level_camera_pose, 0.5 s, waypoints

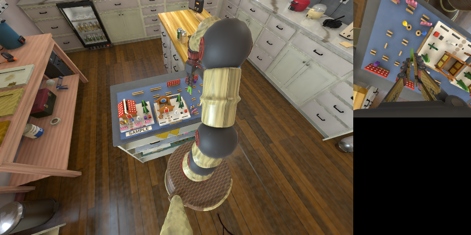R 101 621 644, 1 100 1, -65 1 -76, 6. Base. Camera 836, 0 87 50, 100 0 0
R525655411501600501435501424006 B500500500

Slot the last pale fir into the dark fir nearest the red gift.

R510656391500600500406500467000
